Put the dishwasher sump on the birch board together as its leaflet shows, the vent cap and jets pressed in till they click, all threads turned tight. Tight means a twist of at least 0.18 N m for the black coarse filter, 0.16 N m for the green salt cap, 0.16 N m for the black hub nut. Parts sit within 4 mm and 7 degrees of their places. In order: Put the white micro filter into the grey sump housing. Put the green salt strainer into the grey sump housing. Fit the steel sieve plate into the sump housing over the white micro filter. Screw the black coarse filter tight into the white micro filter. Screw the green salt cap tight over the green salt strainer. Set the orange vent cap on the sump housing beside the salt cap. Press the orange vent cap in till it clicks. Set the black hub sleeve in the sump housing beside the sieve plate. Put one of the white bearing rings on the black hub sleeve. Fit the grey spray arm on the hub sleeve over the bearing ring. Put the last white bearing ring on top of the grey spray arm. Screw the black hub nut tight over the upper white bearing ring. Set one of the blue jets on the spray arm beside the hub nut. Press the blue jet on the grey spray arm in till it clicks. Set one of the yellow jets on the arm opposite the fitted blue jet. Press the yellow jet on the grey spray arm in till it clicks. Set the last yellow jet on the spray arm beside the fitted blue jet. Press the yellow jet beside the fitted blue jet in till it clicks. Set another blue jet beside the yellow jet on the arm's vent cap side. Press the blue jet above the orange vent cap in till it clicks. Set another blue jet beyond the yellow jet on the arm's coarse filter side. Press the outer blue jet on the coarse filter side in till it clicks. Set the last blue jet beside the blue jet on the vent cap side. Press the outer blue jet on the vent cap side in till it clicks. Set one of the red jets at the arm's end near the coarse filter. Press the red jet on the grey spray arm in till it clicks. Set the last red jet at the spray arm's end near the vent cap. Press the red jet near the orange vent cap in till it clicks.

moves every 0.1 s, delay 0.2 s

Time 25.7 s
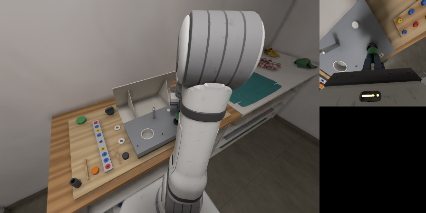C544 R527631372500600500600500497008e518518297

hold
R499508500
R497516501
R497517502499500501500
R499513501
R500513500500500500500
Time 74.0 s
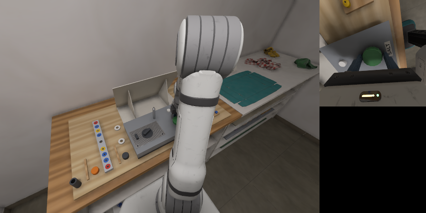C544 R526647372500600500534500406065e519521309

R500500500500450500500
R500500500500450500500
R500500500500449499500
R500500500500449499500
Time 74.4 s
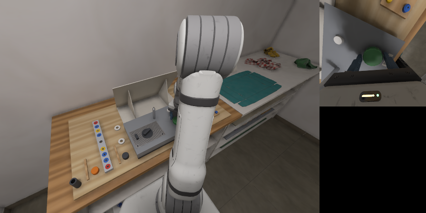C544 R526647372500600500589500455065e519521308

R500500500500449499500
R500500500500450500500
R500500500500450500500
R500499500500449499500
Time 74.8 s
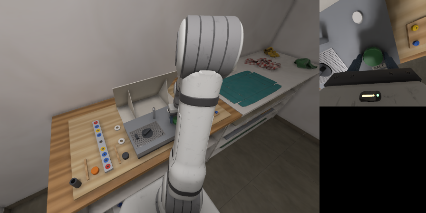C544 R526647372500600500596500529065e519521308

R500499500500453499486
R500500500500471500500
R500500500500494500500
R500500500500520500500
